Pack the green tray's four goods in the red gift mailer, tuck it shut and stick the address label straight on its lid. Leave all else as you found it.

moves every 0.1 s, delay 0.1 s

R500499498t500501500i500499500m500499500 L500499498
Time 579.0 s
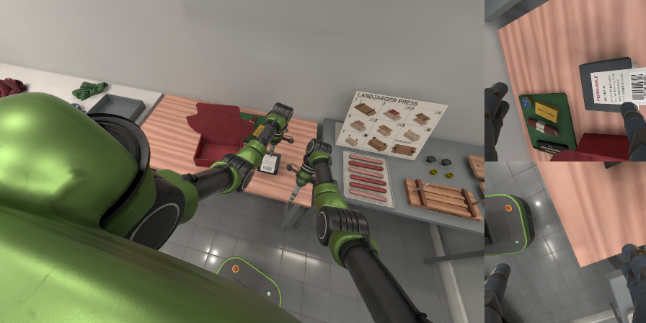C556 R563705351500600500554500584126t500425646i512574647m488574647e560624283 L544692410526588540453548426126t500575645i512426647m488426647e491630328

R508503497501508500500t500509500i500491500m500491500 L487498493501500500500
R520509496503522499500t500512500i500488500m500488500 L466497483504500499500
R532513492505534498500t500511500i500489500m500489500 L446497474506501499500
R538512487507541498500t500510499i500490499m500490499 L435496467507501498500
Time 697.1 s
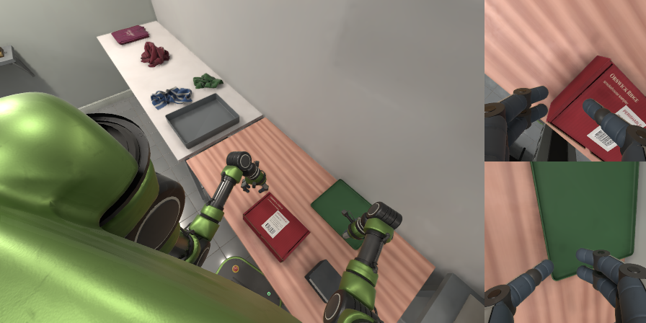C556 R619717307527593524576464554026t500478646i512521646m488520647e565651235 L512704349500600500598500478040t500529646i512472647m488472646e457654275

R501519500497499503500
R500539500494499505500
R500555500491499507500
R501559501490498507500t500505500i500496500m500495500
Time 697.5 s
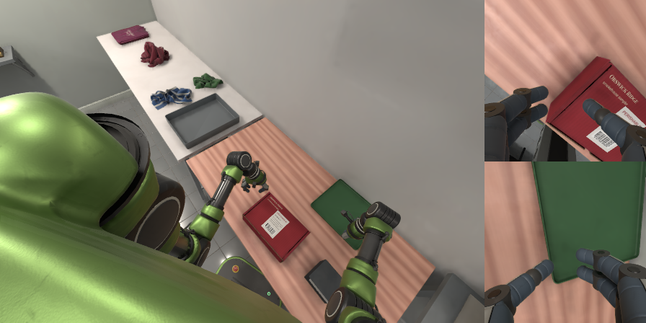C556 R619724307523595521577469556026t500478646i512521646m488520647e568649239 L511704349500600500598500478040t500529646i512472647m488472646e457654275

R501551500492499506500i500495500m500494500
R500541499495499504500t500506500
R499528498t500506500i500495500m500494500
R499518498t500506500i500495500m500494500
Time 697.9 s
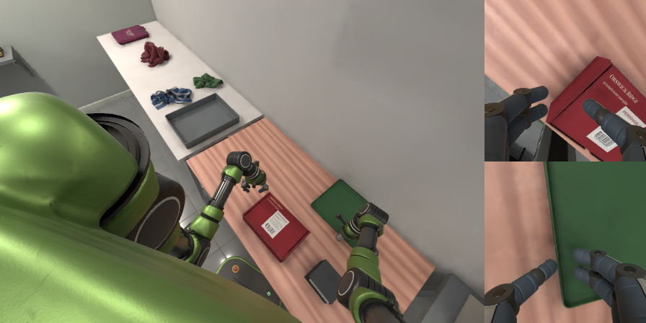C556 R619739307517598513578478559017t500483646i512517646m488516647e575645247 L511704348500600500598500478040t500529646i512472647m488472646e457654274

R499509498t500506500i500495500m500494500
Rt500501500i500495500m500494500
Rt500499500i500495500m500494500
Ri500495500m500495500
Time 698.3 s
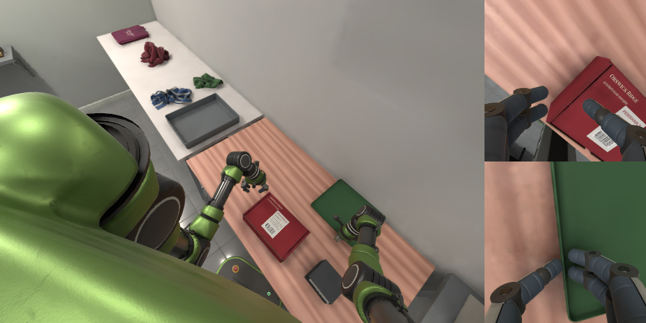C556 R619744307517598513578479559004t500489645i512511647m488508647e578643251 L511704349500600500598500478040t500529646i512472647m488472646e457654275

R499501500i500495500
R497501499t500501500i500499500m500498499
R491501498t500506498i500498499m500495498
R485501497t500509496i500496497m500493496
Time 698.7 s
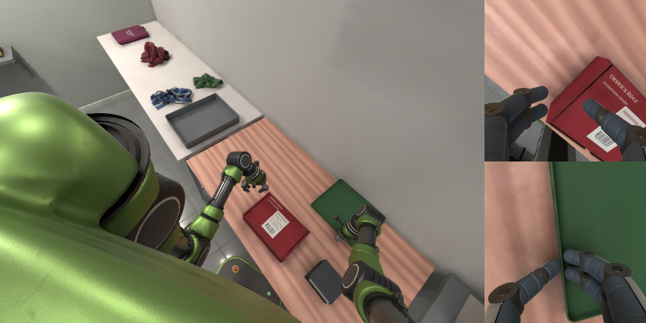C556 R619744307517598513578479559002t500487646i512507647m488506647e577643251 L511704349500600500598500478040t500529646i512472647m488472646e457654275

R476501496t500510496i500494497m500491496
R470501496i500494497m500491496
R465500495500499501500
R464500495i500493497
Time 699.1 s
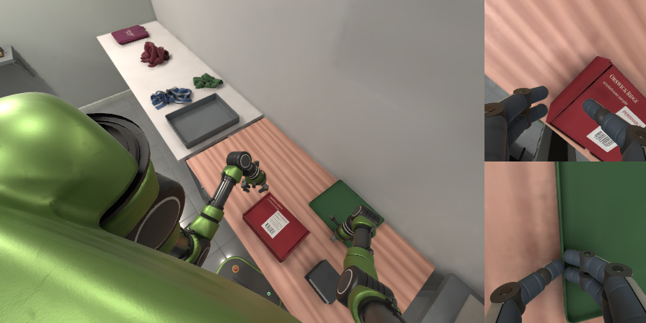C556 R612744306517598513578479559000t500490645i512507646m488505646e571647246 L511704349500600500598500478040t500529646i512472647m488472646e457654274

R464500495
R465500495
R470500496
R477500496
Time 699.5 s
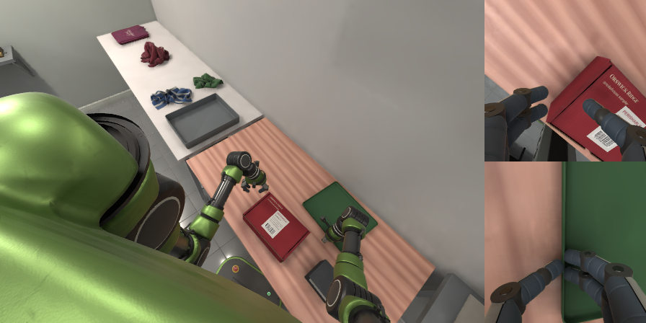C556 R601744305517598513577479560000t500490645i512507646m488504646e565650240 L511704349500600500598500478040t500529646i512472647m488472646e457654274

hold
R493500498
hold
hold
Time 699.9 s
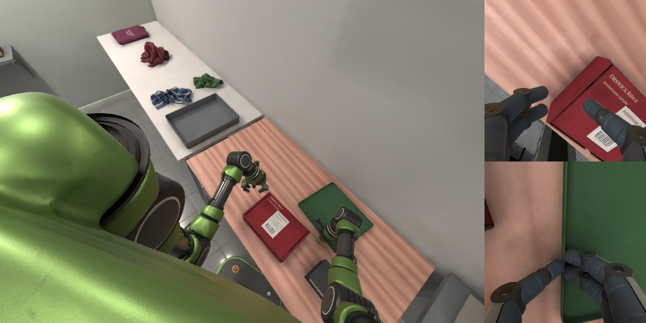C556 R597744305517598513577479560000t500490645i512507646m488504646e563650239 L512704349500600500598500478040t500529646i512472647m488472646e457654275

hold
R499500499500496500500
R499500499500493500500
R499500498500490500500
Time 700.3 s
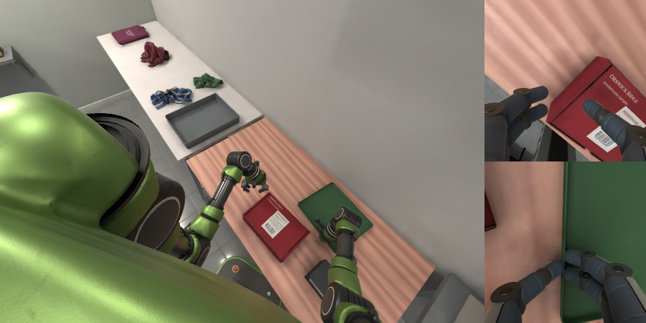C556 R597744305516598513575479562000t500490645i512507646m488504646e563650239 L511704349500600500598500478040t500529646i512472647m488472646e457654275

R499500498500490500500t500506497i500493497m500495498
R499500498500492500500t500502499i500497499m500499500
R499499499t500499500i500500499m500501500
Rt500498500i500501500m500503500
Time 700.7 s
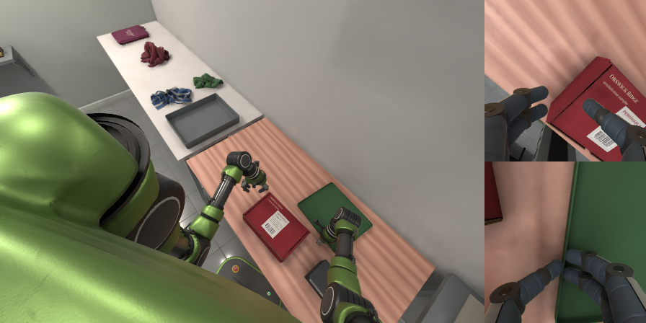C556 R596744304515598515570479569000t500489645i512509647m488504646e563650239 L511704349500600500598500478040t500529646i512472647m488472646e457654275

R500498499t500497500i500502500m500504500
Rt500496500i500503500m500505500
Rt500487501i500513500m500516501
Rt500484501i500517500m500519501
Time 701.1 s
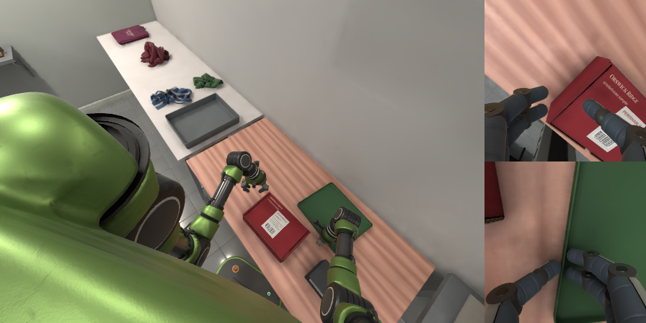C556 R596744304515598515569479569012t500483645i512513647m488511646e563651239 L511704349500600500598500478040t500529646i512472647m488472646e457654274

Rt500488500m500517500
R499500499t500491500m500510500
Rt500492500
Rt500493501
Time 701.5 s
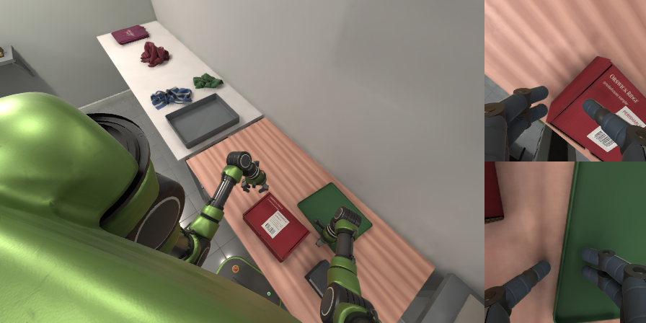C556 R597743304515598515569479569037t500473645i512527647m488527646e563651239 L511704349500600500598500478040t500529646i512472647m488472646e457654275

R499494499t500494501
R499483498
R501468496503500498500
R503453494507501495500t500502500
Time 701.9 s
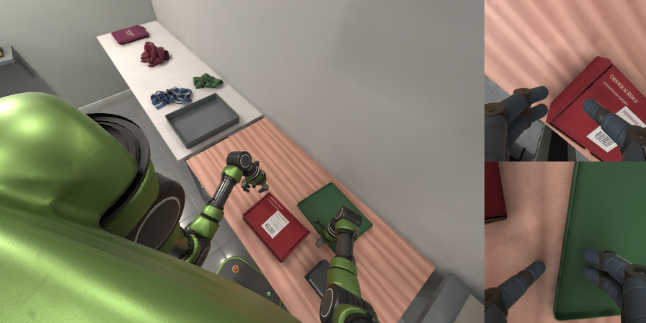C556 R596739304515598515569479569043t500467646i512528647m488527646e561651236 L511704349500600500598500478040t500529646i512472647m488472646e457654274

R505444489510501492500t500503500
R507439487513501490500t500503500
R508437485514501488500t500502500
R508436485515501488500
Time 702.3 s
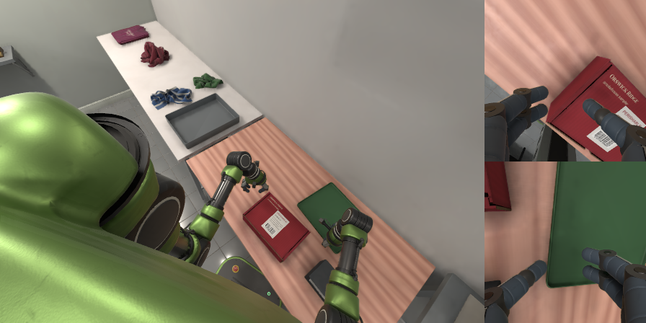C556 R599721301524593527567464565040t500470646i512528647m488527646e554654223 L511704349500600500598500478040t500529646i512472647m488472646e457654275

R507446487512501490500
R505465492
R502483496504500497500
hold
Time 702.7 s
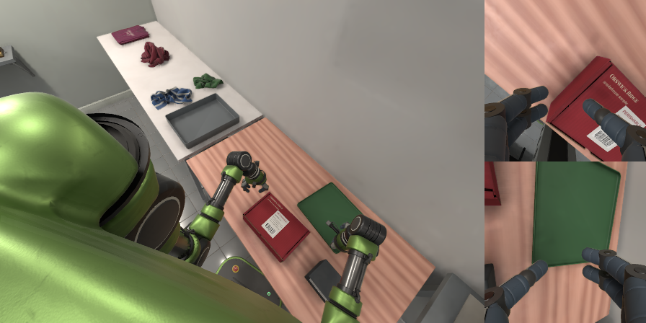C556 R601707298532588536564452560040t500471646i512528647m488527646e550654215 L512704349500600500598500478040t500529646i512472647m488472646e457654275

hold
hold
hold
hold
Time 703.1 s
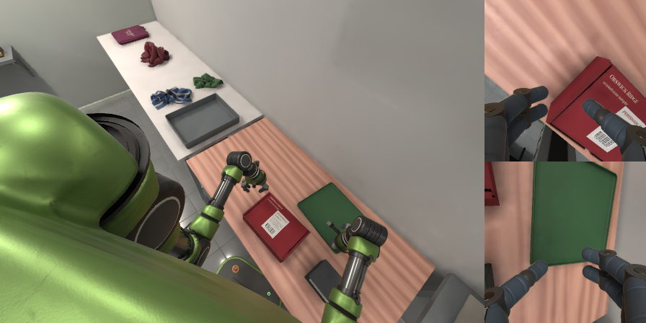C556 R601707298532587537564451560040t500471646i512528647m488527646e549654214 L512704349500600500598500478040t500529646i512472647m488472646e457654275

hold
hold
hold
hold
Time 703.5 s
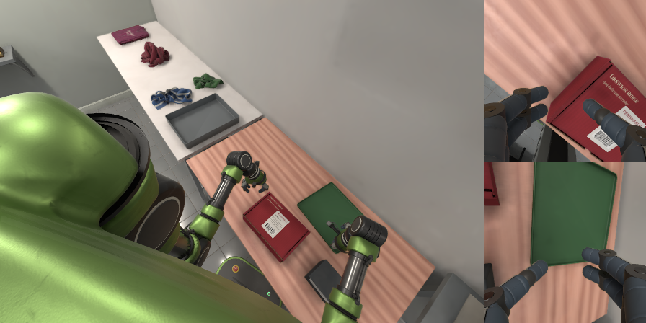C556 R601707298532587537564451560040t500471646i512528647m488527646e549654214 L512704349500600500598500478040t500529646i512472647m488472646e457654275

hold
hold
hold
hold
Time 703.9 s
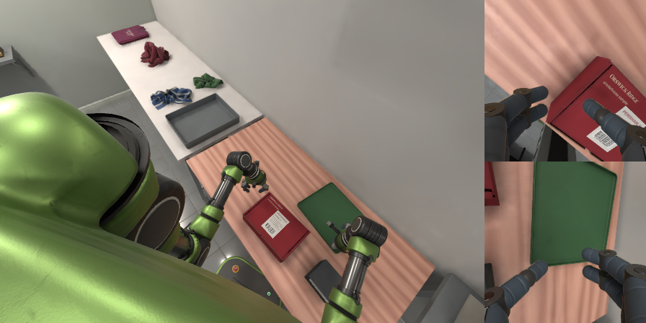C556 R601707298532587537564451560040t500471646i512528647m488527646e549654214 L512704349500600500598500478040t500529646i512472647m488472646e457654275

done
